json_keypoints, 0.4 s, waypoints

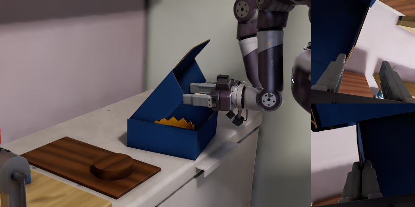R 457 -315 167, 100 -7 -5, 7 100 -2, 6. L 419 -61 215, 99 -9 -8, 8 97 -21, 60. Base. Camera 188 1093 555, 27 -91 -30, -96 -29 4
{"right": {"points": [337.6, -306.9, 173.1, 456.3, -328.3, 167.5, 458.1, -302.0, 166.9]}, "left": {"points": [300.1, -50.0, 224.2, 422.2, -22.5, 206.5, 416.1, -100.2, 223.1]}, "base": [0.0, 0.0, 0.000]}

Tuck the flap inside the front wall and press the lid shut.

{"right": {"points": [337.7, -306.5, 172.7, 456.6, -324.8, 167.7, 458.0, -304.9, 167.3]}, "left": {"points": [339.5, -51.9, 345.8, 453.7, -24.7, 299.0, 460.8, -87.2, 347.9]}, "base": [0.0, -0.1, 0.001]}
